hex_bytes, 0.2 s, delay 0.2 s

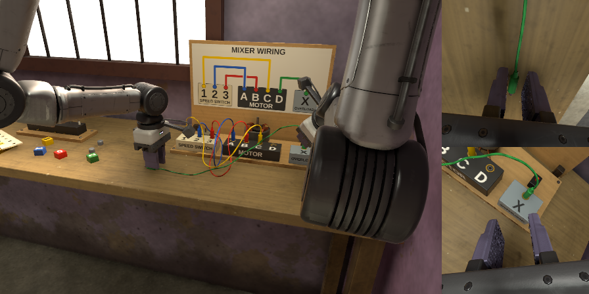R 222 298 704, -7 66 74, 82 -39 42, 33. L -175 392 743, 1 100 1, -36 1 -93, 21. Base. Camera 421, 0 43 91, 100 0 0

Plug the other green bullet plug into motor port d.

78E79585FA0E6E568A5B57FE803851800800800C7D800800800
